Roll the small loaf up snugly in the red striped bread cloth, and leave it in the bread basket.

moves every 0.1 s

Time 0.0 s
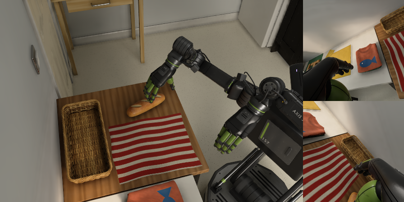C549 R513730461500600500417500444096t515488623i521606624m504606625r487607622l472604602e554737521 L569709392499600500583500556096t515512623i521394624m504394625r487393622l472396602e639680349

R501499499 L501499499
R501497499 L501497499
R501492499e501494501 L501493499e499493501
R501486499e501487501 L501487500e499486501
R501480499e501481501 L501481499e499481501
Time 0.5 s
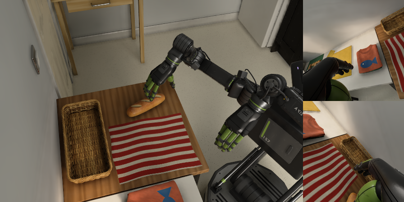C549 R513726461500600500417500444096t515488623i521606624m504606625r487607622l472604602e554734520 L569705393499600500583500556096t515512623i521394624m504394625r487393622l472396602e639678349

R501476500e500479499 L501476499e499479502
R501473500e498477498 L501473499e499478503
R501475499e499478499 L501475500e499478503
R500476499e500478500 L501477500e499479502
R500479499e501480501 L501479499e499479501
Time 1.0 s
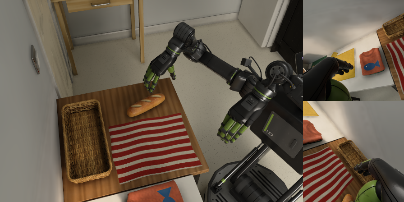C549 R513713461500600500417500444096t515488623i521606624m504606625r487607622l472604602e553722520 L569692393500600500583500556096t515512623i521394624m504394625r487393622l472396602e638666350

R501479499e501480501 L501480499e500479501
R502479499e501480501 L501479499e500479501
R502478500e501480501 L501478499e499479501
R501477500e500479501 L501477499e499479501
R501478499e501479501 L501479499e499479501
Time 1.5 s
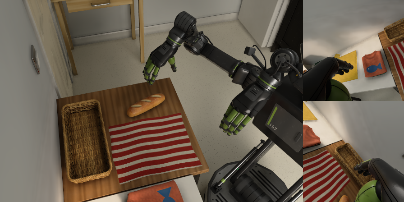C549 R513702461500600500417500444096t515488623i521606624m504606625r487607622l472604602e553711520 L569681392500600500583500556096t515512623i521394624m504394625r487393622l472396602e639655350

R501478499e501479501 L502479500e499479501
R501478499e501480501 L502479500e499479501
R501478500e501480501 L502478499e499479501
R502480500e502480502 L501480499e499479501
R502485500e504483505 L501485499e499481499
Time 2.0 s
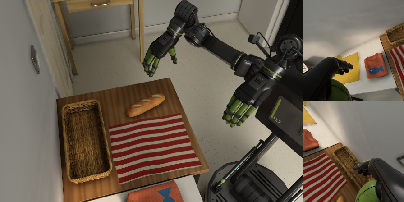C549 R513691461500600500417500444096t515488623i521606624m504606625r487607622l472604602e553700520 L569670392500600500583500556096t515512623i521394624m504394625r487393622l472396602e639643350

R501492499e503490504 L502492500e499488499
hold
hold
R502497500
hold
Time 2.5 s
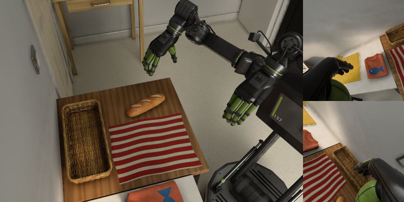C549 R513690461500600500417500444096t515488623i521606624m504606625r487607622l472604602e554697521 L569669392500600500583500556096t515512623i521394624m504394625r487393622l472396602e638640349

hold
B500497497
L501499499 B501489488
B501478476
B501467464
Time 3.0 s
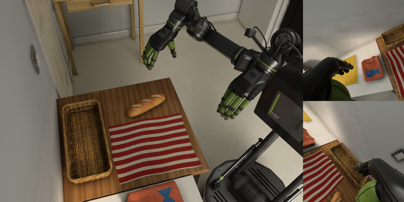C549 R512690471500600500415500448096t515488623i521606624m504606625r487607622l472604602e554697528 L564669400499600501585500552096t515512623i521394624m504394625r487393622l472396602e633640353

B501458455
B501452448
B501449445
B501448445
B500451447
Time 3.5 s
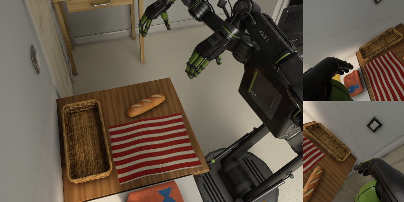C549 R508691517500600499407500464096t515488623i521606624m504606625r487607622l472604602e561697566 L547669438500600500593500536096t515512623i521394624m504394625r487393622l472396602e605640380

B500456452
B501463460
B501472471
B501484482
hold
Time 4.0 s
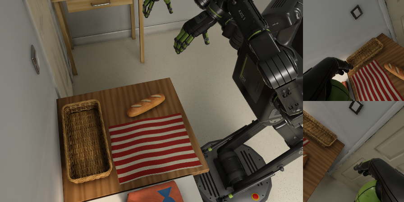C549 R511691551500600499403500477096t515488623i521606624m504606625r487607622l472604602e570697591 L539669467500600500597500523096t515512623i521394624m504394625r487393622l472396602e590640400

hold
hold
hold
hold
hold
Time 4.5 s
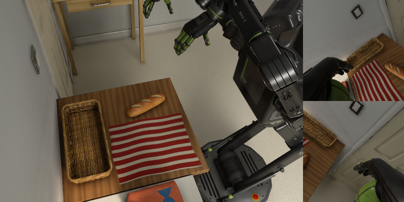C549 R511690549500600500403500477096t515488623i521606624m504606625r487607622l472604602e570697591 L539669465500600500597500524096t515512623i521394624m504394625r487393622l472396602e589640400

hold
hold
hold
hold
R499511488499507500500t500501500i500497501r500495500l500497502 L500515485t500492501i500507501m500508500r500508500l500506503
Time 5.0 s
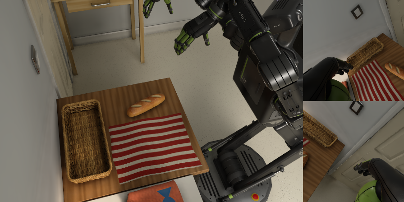C549 R511691549500600499403500478096t515488623i521606624m504606625r487607622l472604602e570697591 L539670465499600500597501524096t515512623i521395624m504394625r487393622l472396602e589640400

R496523477499514500500t500505501m500499500 L498531470t500489501i500512501m500512500r500512500l500509505
R494527470499517501500t500504501i500497501m500495500 L497537460t500487501i500514501m500512500r500512500
R494526468499517501500t500507502i500497501m500498500 L497536459t500488500i500511500m500512500r500512500l501506503
R495526470499516501500t500501500i500498500m500497500 L498537462t500488500i500511500m500512500r500512500l501509503e502517465
R495526472499516500500m500498500 L498537464t500488500i500511500m500512500r500512500l501510502e503517467
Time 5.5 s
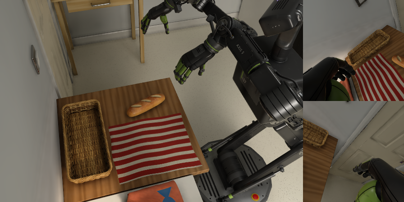C549 R507706533498600498400499508092t515494625i521599626m504603625r488602622l472601604e566699588 L537690445499600500597501524062t515492624i521415626m504414625r488414622l473410609e589649380

R495527472498517500500i500501500 L498536465t500488500i500511500m500512500r500512500l500511501e504519467
R495527471498517501500i500505499 L498536464t500489500i500512500m500512500r500512500l500512500
R495527471499517501500 L498536462t500491500i500507500m500511500r500511500l500512500
R495526470499517501500i500501499 L498536462t500493500i500506500m500505500r500505500l500505500
R495526470498517501500e475498476 L498536463t500498500i500504500m500503500r500503500l500504500
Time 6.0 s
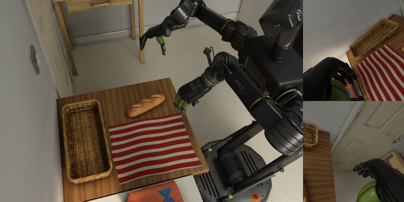C549 R504721518496600496408498539093t515493624i521601625m504601625r488602622l472601604e553700579 L535710425499600500597501524033t515478625i521429626m504429625r488429622l473425609e592661362

R495526471498517500500e477493476 L498536463t500501500i500501500
R495526472499517500500e477489473 L499536463t500497499i500503499m500503499
R495526471499516501500e477489469 L499536463t500499500i500501500m500501500l500501500
R496527471499516501500e478490467 L498537463500500499500t500494499i500503499
R495527472499517501500e479490465 L498536463t501490498i500505499m500502499
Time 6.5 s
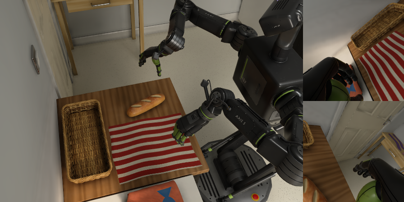C549 R500736503494600495425498566093t515493624i521601625m504601625r488602622l472601604e540696564 L533730405500600500597500524027t515474624i521432625m504431625r488430622l473428609e599676348

R495528472498517501500e481490464 L498536464t500500501i500499500m500499500
R495530472498517500500e482492461 L498536464t500504501m500499500
R495532474499516500500e484492459 L498536464
R496535478499513501500e488493463 L497536464
R498537487499508501500e492503476 L497536464
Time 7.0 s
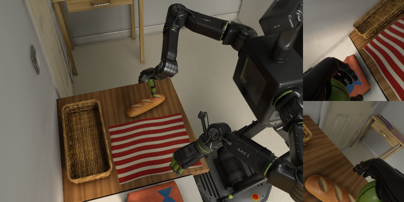C549 R497754489491600495446499584093t515493624i521601625m504601625r488602622l472601604e532691543 L531750385500600500597500524030t515476624i521431625m504431625r488430622l473428609e610690340

R500536495499504500500 L498533467
R501522500 L500520481
R501507501 L501506494
hold
hold
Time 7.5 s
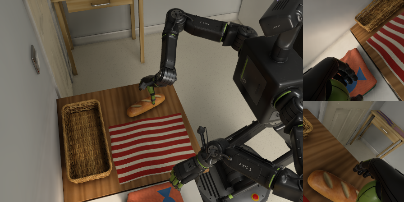C549 R496762488492600495447500585093t515493624i521601625m504601625r488602622l472601604e530695540 L530758378500600500597500524030t515476624i521431625m504431625r488430622l473428609e615695337

R501499501
L500499501
R501499502 L500498502
R501498502 L500498503
hold
hold
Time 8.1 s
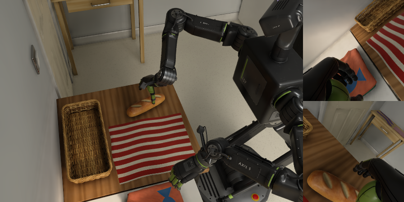C549 R497762488492600495447500585093t515493624i521601625m504601625r488602622l472601604e530695540 L530758378500600500597500524030t515476624i521431625m504431625r488430622l473428609e614695337

hold
R499512503t500507500i500494500m500495500r500495500l500496502
R496526505500499500500
R496531506t500506500i500495500m500495500r500495500
R497527505t500503500m500499500r500496500l501497502
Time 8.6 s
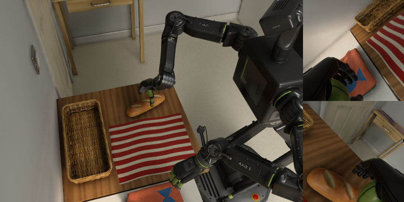C549 R495770490492600495447500585081t515500624i521595625m504596625r488597622l472598606e530699540 L530758378500600500597500524030t515476624i521431625m504431625r488430622l473428609e614695337

R499523503t500501500i500498500m500497500 L501498501
R501519502
R501517501i500499500
R501516501
R501510500
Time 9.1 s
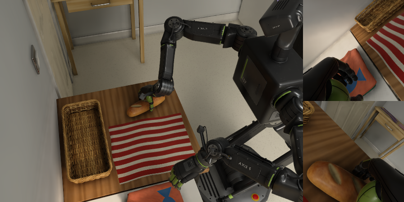C549 R494781490492600495447500585078t515501624i521593625m504594625r488594622l473593608e529705539 L530757378500600500597500524030t515476624i521431625m504431625r488430622l473428609e614695337

hold
R501499501
hold
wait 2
Rt500514500i500487500m500488500r500488500l499488502
hold
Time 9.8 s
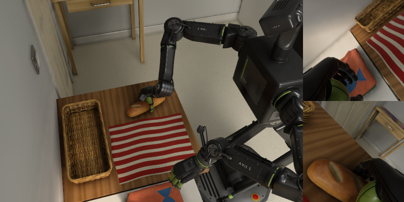C549 R495782490492600495447500585072t515503624i521590625m504591625r488591622l473591609e529706539 L530757378500600500597500524030t515476624i521431625m504431625r488430622l473428609e614695337

Rt500513500i500488500m500488500r500488500l500488501
Rt500499500i500502500m500488500r500488500l500499500
Rt499504500i500499500m500501500r500496500l500502500
Rt499507500i500498500r500500499l500501500
Rt499509500m500504499r500501500l500501500
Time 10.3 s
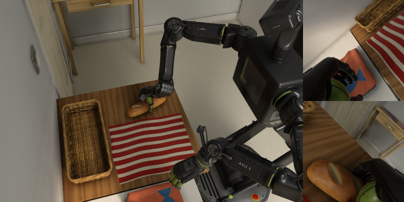C549 R495782490492600495447500585059t516507624i521584625m504581626r487579622l472583610e529706539 L530757378500600500597500524030t515476624i521431625m504431625r488430622l473428609e614695337

Ri500497500m500499500r500499500l500501500
Ri500496500m500498500
Rl500501500
Rt500506500i500496500m500498500l500501500
hold
Rr500498499l500501500
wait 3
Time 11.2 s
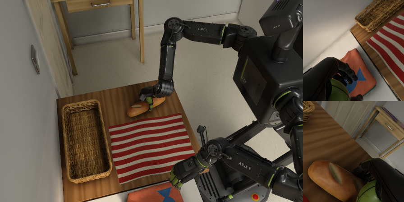C549 R495782490492600495447500585055t516511625i521582626m504581626r487580621l472586610e529706539 L530757378500600500597500524030t515476624i521431625m504431625r488430622l473428609e614695337

R501494501
R500484501
R500473499500499501500
R501464496500497500500
R502466489500492500500t500506500i500496500m500498500l501501500
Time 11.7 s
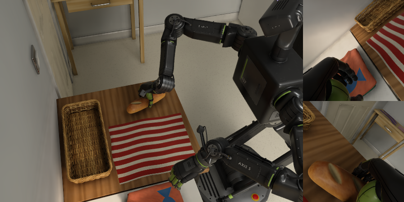C549 R495775490491599495446499584054t516512625i521581626m504581626r487580621l472586610e529701540 L530758378500600500597500524030t515476624i521431625m504431625r488430622l473428609e614695337

R502477480500487500500
R502489474500483500500
R502495472500481500500
R503498471499481500500
R503499472499482500500
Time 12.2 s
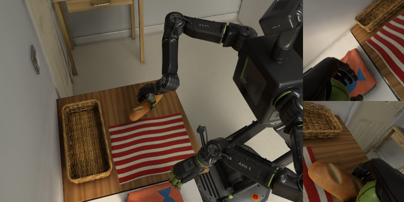C549 R495766476494600493423500563053t516512625i521581626m504580626r487580621l473587610e529697535 L530758378500600500597500524030t515476624i521431625m504431625r488430622l473428609e614695337

R503499472499482500500
R503498472500481500500
R502498472500481501500
R502499473499482501500
R502499473499482500500e499498488
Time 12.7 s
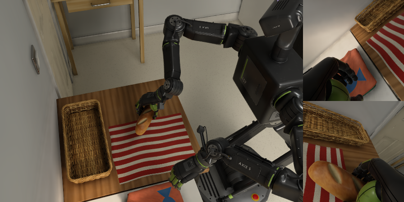C549 R496766462496600491407499536053t516513625i521581626m504580626r487579621l473587610e528697529 L530757378500600500597500524030t515476624i521431625m504431625r488430622l473428609e614695337

R503499472499482500500e499498488
R503498472499482500500
R503499472499481500500
R502498472499481500500
R502498473500482501500
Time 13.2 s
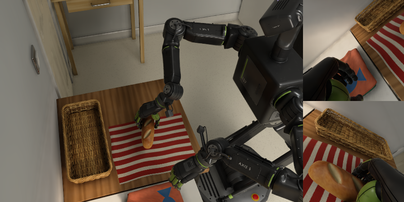C549 R497766444500599490400500499052t516513625i521581626m504580626r487579621l473587610e527696523 L530758378500600500597500524030t515476624i521431625m504431625r488430622l473428609e614695337

R503498473500482501500
R503499473499482500500
R502499479499486500500
R501498490499493500500
R501498499
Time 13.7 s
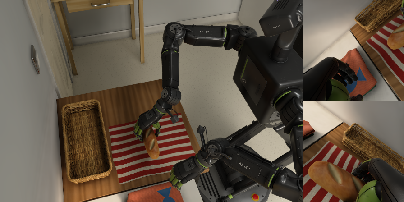C549 R498766432503600491404500472052t516513625i521581626m504580626r487579621l473587610e527697517 L530758378500600500597500524030t515476624i521431625m504431625r488430622l473428609e614695337

hold
hold
hold
R500512503
R499525505
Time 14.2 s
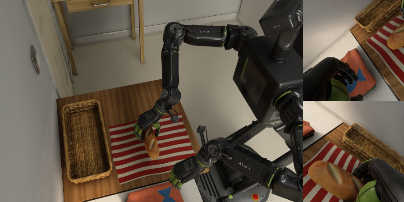C549 R498768433503599490404500473052t516513625i521581626m504580626r487579621l473587610e527699518 L530757378500600500597500524030t515476624i521431625m504431625r488430622l473428609e614695337

R499529505500501500500
R500524504
R501519503
R501515502
R501508501
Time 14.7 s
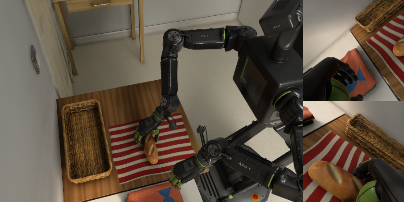C549 R497781434503599490404500473052t516513625i521581626m504580626r487579621l473587610e527706517 L530758378500600500597500524030t515476624i521431625m504431625r488430622l473428609e614695337

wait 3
R501499501t500503500i500498500
Rt500501500i500499500m500499500r500499500
Rt500498500i500502500m500502500r500502500l500502500
Rt500496500i500505500m500505500r500505500l500504499
Rt500489500i500511500m500512500r500512500l500509497
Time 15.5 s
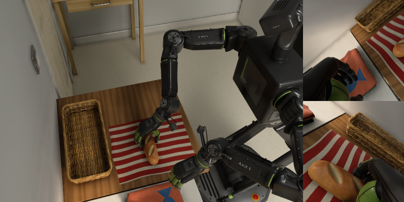C549 R497782434503599490404500474055t516511625i521582626m504581626r487580621l473588609e527707517 L530757378500600500597500524030t515476624i521431625m504431625r488430622l473428609e614695337

Rt500489500i500510500r500511500l500506498
Rt499493500i500506500l500503499
Rt499498499
R500492502l500499500 L492501505
R500480502 L476504511
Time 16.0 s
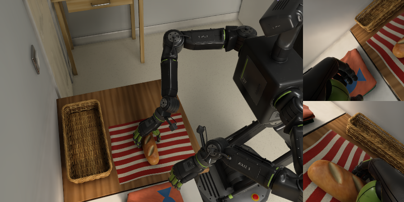C549 R497781434503599490404500473076t515501624i521592626m504592626r487592621l473593608e527706517 L529758379500600500597500524030t515476624i521431625m504431625r488430622l473428609e612695338

R498470503 L465507516e459495515
R494468505 L461507518e459495517
R487474510501500501500 L461507517e459499520
R478484517503501501500 L462507517e463502520
R470492523503501501500 L463507517e464504522
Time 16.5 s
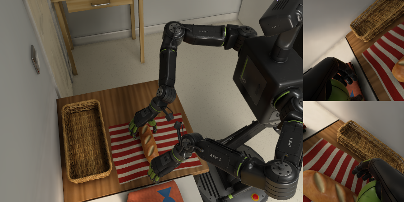C549 R492768438502600492403500474076t515501624i521592626m504592626r487592621l474590609e527698521 L508762387501600500597499524030t515476624i521431625m504431625r488430622l473428609e591694347

R466498525503501501500 L462507517e466504524
R465500525503501501500 L461506517
R466501525503501501500 L462507517499501501500
R466500525503501501500 L462507517
R467501526503501501500 L463507517
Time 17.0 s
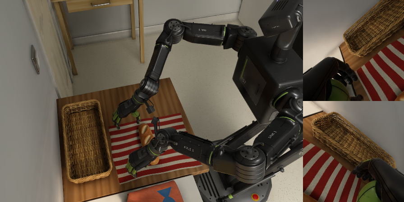C549 R475768450501600497403500476076t515501624i521592626m504592626r487592621l474590609e527699526 L489766395501600500597499523030t515476624i521431625m504431625r488430622l473428609e574697362

R475500520503501501500 L471505513
R488499510 L487501507
L499499501
hold
hold
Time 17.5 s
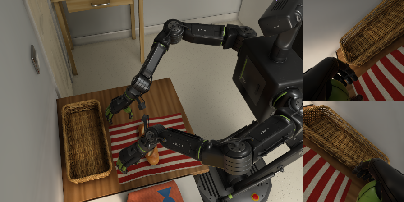C549 R466768457500600500403500477076t515501624i521592626m504592626r487592621l474590609e527700527 L479768400500600500597500523030t515476624i521431625m504431625r488430622l473428609e568700368

hold
hold
L501499500
hold
hold
R500509499t500513500i500490499m500489499r500487501l499496500 L498509498t500509500i500491500m500491500r500491500l500491500
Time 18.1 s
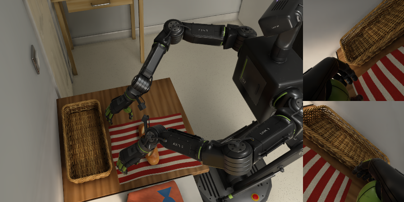C549 R466769457500600500403500477076t515501624i521592626m504592626r487592621l474590609e527700527 L479769399500600500597500523031t515476624i521431625m504430625r488430622l473427609e568700368

R497520497 L494518496e493512508
R496525496t500512500i500490500m500489500l499497500 L492523496e494513509
R496522497t500503500i500499500m500499500l499496499 L492521496e493513509
R497519498t500507500i500496500m500498500 L495519498
R497515499t501500500i500499500 L498515498
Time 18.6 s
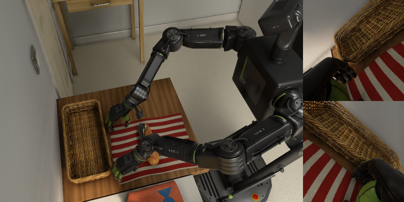C549 R463780455501600501403501477051t515515624i521582625m504581625r487579622l473580610e527707522 L475780397500600500597500523048t515485624i521422625m504422625r488421622l473419609e566706371

R497511499t500505500i500495500m500497500 L500511500
R498509499t500501500i500499500m500499500 L501510500
R498507499t500499500i500499500m500499500 L501509500
R498508500 L501508500
R499508500500500500500t500498500
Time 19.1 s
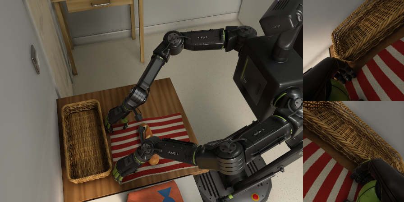C549 R462784454500600500403500477046t515516624i521577625m504577625r487579622l473581609e527710519 L475784397499600500597501523048t515485624i521422625m504422625r488421622l473419609e565710373

R500508501 L501507500
Rm500502501 Lm500500501
Ri501503500 Lt500499500i500499501
Rt500504501i501497501m500497501r500494499l500496500 Lt500494500i500504501m500504501r500505500l500505500
R501506501i500496501m500496501 L502505500i500504500m500505500
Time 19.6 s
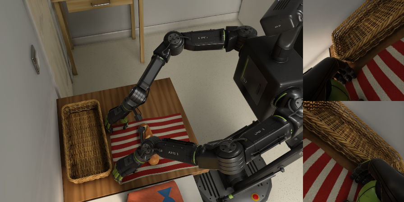C549 R461784454499600500403499477045t515515624i521576625m504576625r487578622l473580609e527711519 L475784397499600500597501523046t515485624i521423626m504423625r488422622l473420609e565710373

R501504501t500505500i500496500r500495500l500496500 L502504500i500505500m500505500r500505500
R502504501t500506500i500494500m500495500r500495500l500496500 L502503500t500495500i500506500m500505500r500505500l500505500
Ri500494500m500495500r500495500l500496500 Lm500505500r500505500
R503503501t500506500i500495500m500495500r500495500l500496500 Lt500496500i500506500m500505500r500505500l500505500
Rt500506500i500494500m500495500r500495500l500495500 Lt500496500i500506500m500505500r500505500l500505500
